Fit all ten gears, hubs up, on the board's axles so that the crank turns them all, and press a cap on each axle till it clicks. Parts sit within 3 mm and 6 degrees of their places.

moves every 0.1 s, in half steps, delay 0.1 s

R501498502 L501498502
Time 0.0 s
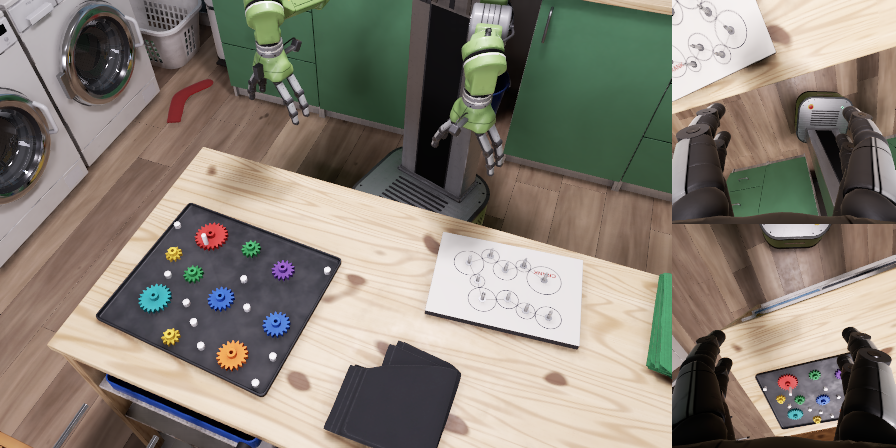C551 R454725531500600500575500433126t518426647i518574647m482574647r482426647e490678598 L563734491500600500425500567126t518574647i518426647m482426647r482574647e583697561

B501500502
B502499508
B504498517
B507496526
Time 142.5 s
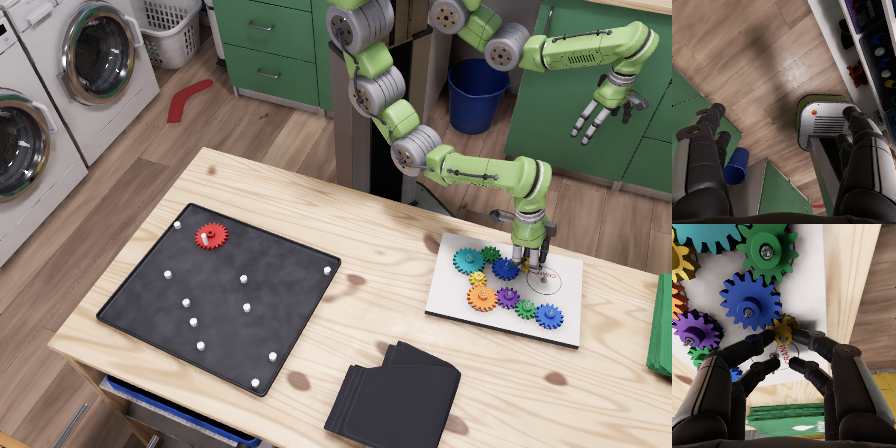C551 R597774441522597487552500585017t518483646i518516646m482513645r482488645e536742502 L662762538500600500414500450126t518574647i518426647m482426647r482574647e602726578

R498494500t500498500i500501500m500502500r500498500
R498490502t500498500i500502500m500503500r500497500
R498480502
R496466503i500502500m500502500r500498500
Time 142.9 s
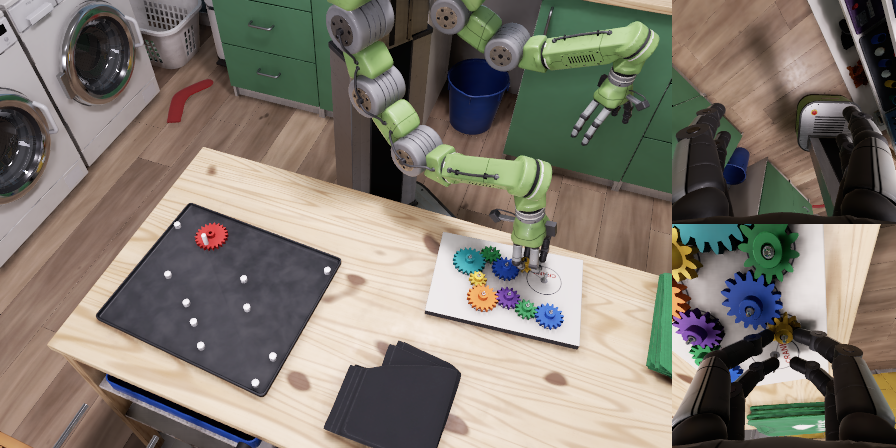C551 R597773441522597487552500585020t518482646i518518646m482514645r482486645e536741502 L662762538500600500414500450126t518574647i518426647m482426647r482574647e602726578

R482444503500504500500t500499500i500502500m500504501r500496501
R463434506500510500500m500504501r500495501
R431444511500522500500t500498500m500504501r500496501
R403466516500530500500i500501500r500497501
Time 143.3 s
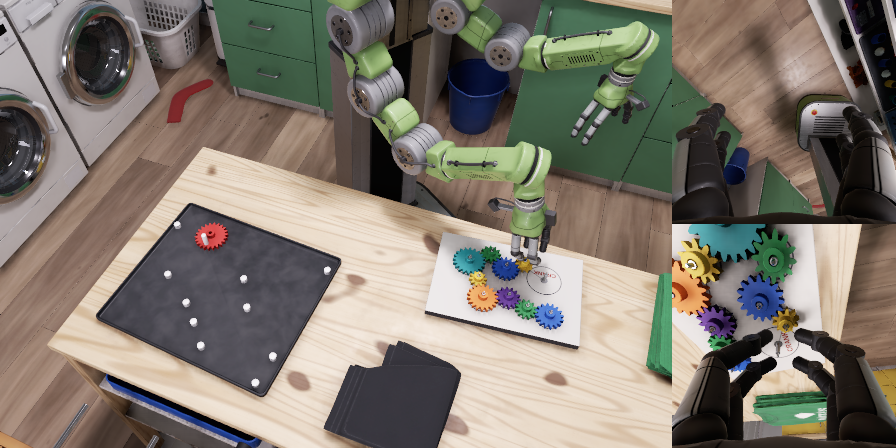C551 R594763441522597486555500584023t518480646i518520646m482518645r482482645e536739501 L662762538500600500414500450126t518574647i518426647m482426647r482574647e602726579

R388484519500536500500t500499501m500502501
R384494519500536502500
R383500517502538502500
R383502513502538502500
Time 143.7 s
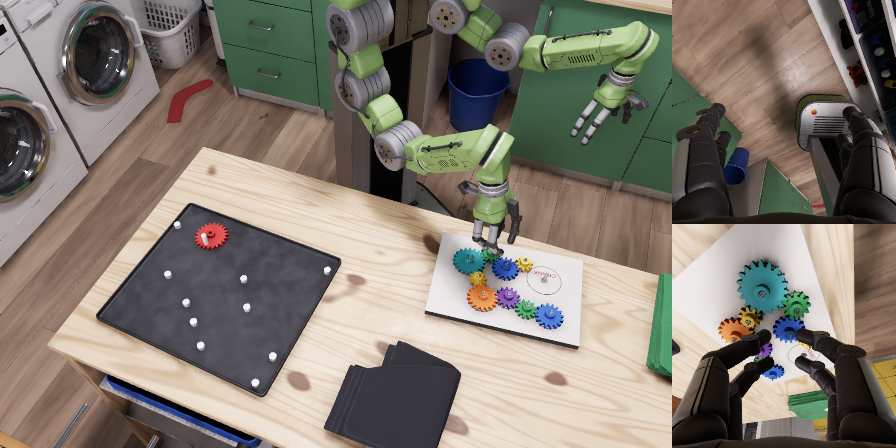C551 R573758445518596480573500569026t518479647i518521646m482521646r482480646e525742508 L662762538500600500414500450126t518574647i518426647m482426647r482574647e602726578

R384502507502540502500
R383500501500540502500
R383500493500540502500
R382502485500540502500
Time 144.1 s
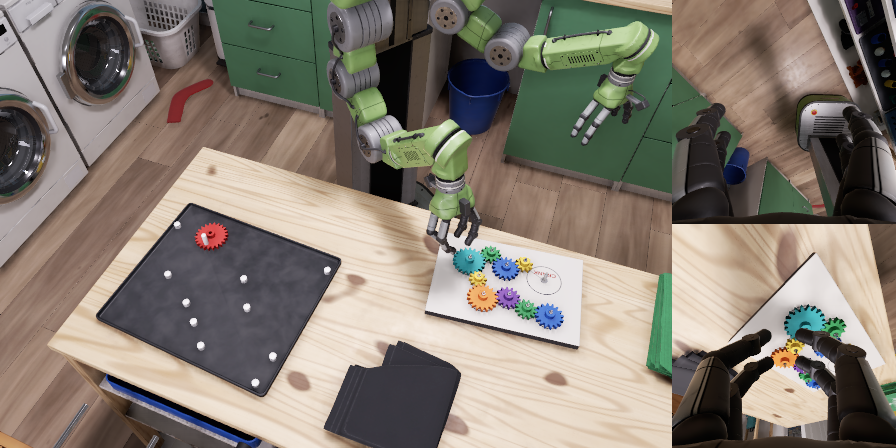C551 R549758446513596477588499547026t518479647i518521646m482521647r482479646e514744516 L662762538500600500414500450126t518574647i518426647m482426647r482574647e602726578

R383502479502538502500
R385502478502536502500
R383500481500536502500
R382500487500534502500
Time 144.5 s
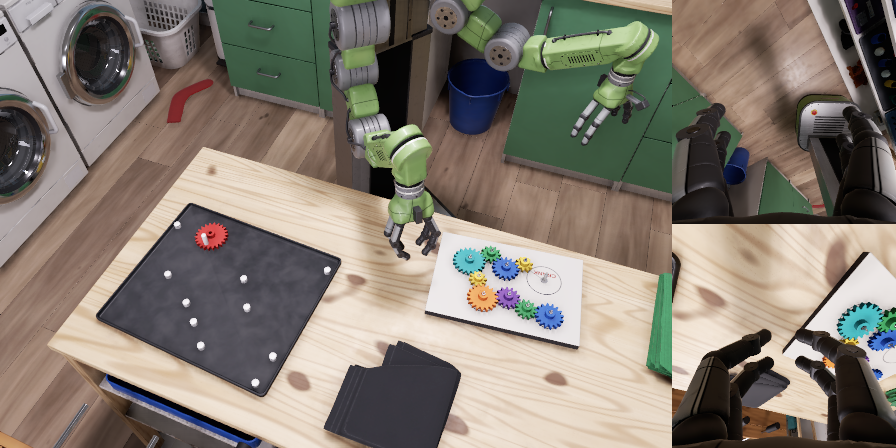C551 R526758442507597475598499522026t518479647i518521646m482521647r482479646e508743518 L662762538500600500414500450126t518574647i518426647m482426647r482574647e602726578

R383500493500532502500
R382500497500530502500
R383500505498530502500
R384500511500530502500
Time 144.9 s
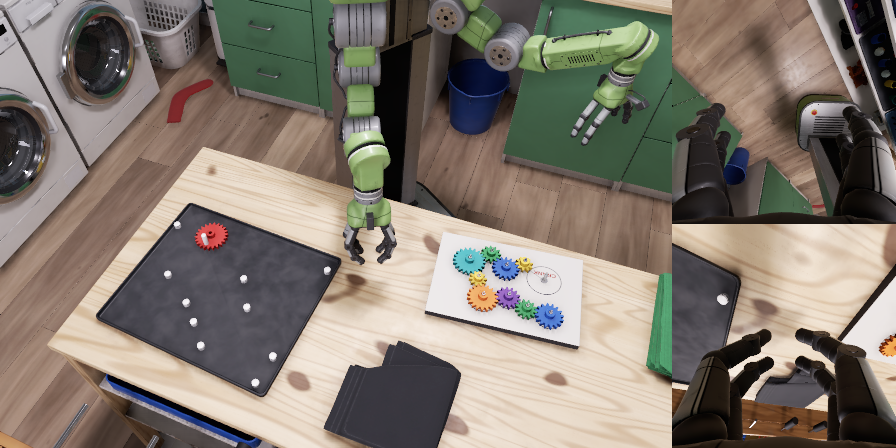C551 R502758440501597474600499499026t518479647i518521646m482521647r482479646e503743518 L662762538500600500414500450126t518574647i518426647m482426647r482574647e602726578

R386500519500530502500
R385498527500530502500
R388498535500530502500
R389500541500530502500
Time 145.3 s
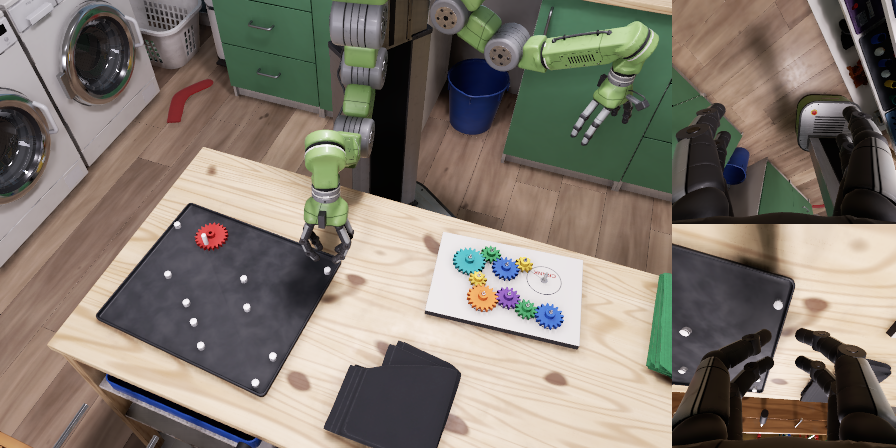C551 R478758443496597475598499478026t518479647i518521646m482521647r482479646e498743519 L662762538500600500414500450126t518574647i518426647m482426647r482574647e602726578

R392500548501532504500
R397498553501532504500
R400498559500532502500
R401498563500534502500
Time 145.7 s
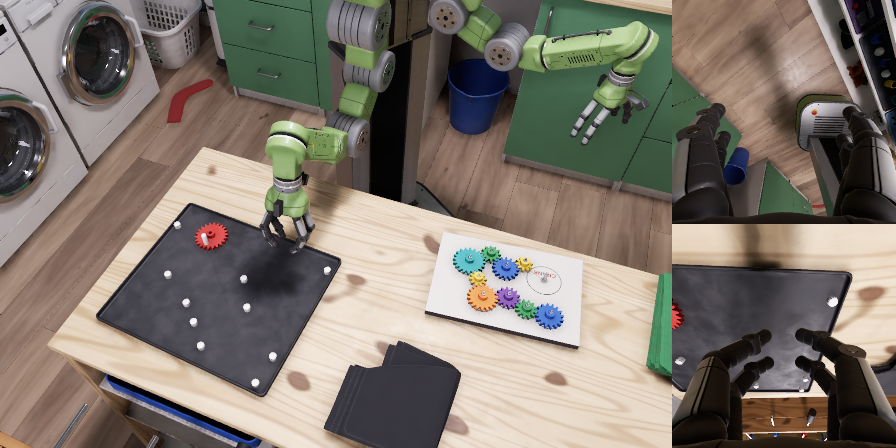C551 R456758452489597476591500458026t518479647i518521646m482521647r482479646e494743521 L662762538500600500414500450126t518574647i518426647m482426647r482574647e602726578

R401500565500536502500
R403500565500538502500
R401500561502538502500
R400502555502538502500
